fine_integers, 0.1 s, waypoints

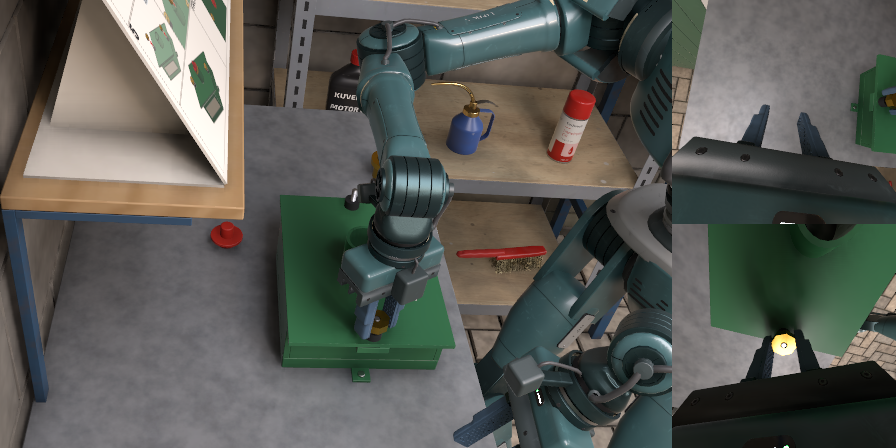R 496 -83 116, 0 -1 -100, -100 0 0, 29. L 540 131 153, 45 -29 -85, -53 -85 0, 40. Base. Camera 974 374 819, -49 -58 -65, -83 55 14
49599,-8330,11612,22208,-22147,98,2919,54022,13076,15346,27613,-7963,7979,4009,0,0,0

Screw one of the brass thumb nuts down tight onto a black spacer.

49574,-8367,11690,22354,-21998,100,4519,54023,13077,15342,27614,-7964,7977,4009,0,0,0
